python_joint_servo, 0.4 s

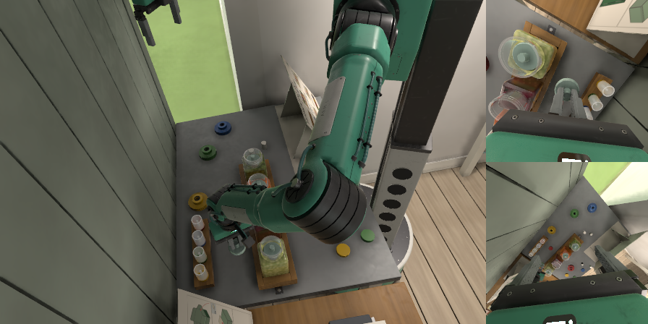R joints 120 -13 -110 57 129 -86 75, 594 187 613, 0 0 -100, -20 -98 0, 110. L joints 6 87 -53 109 66 -48 -19, 338 539 155, 1 2 -100, 76 65 2, 15. Torso joints 891. Base. Camera 63 951 1062, 29 -59 -75, -95 -30 -13
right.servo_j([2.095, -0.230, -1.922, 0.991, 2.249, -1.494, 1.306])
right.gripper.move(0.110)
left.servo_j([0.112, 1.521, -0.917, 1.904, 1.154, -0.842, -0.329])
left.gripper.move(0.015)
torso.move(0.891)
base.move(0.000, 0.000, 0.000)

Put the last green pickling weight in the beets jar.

right.servo_j([2.095, -0.232, -1.922, 0.989, 2.249, -1.494, 1.305])
left.servo_j([0.118, 1.602, -0.901, 2.219, 1.037, -0.951, 0.209])
left.gripper.move(0.009)
